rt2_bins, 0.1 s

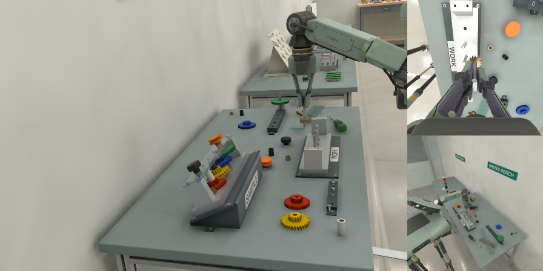R 609 77 202, 0 0 -100, 96 -28 0, 8. Base. Camera 855 1407 568, 6 -95 -32, -99 -3 -11

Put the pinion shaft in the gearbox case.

0 127 145 124 128 128 128 255 128 128 128
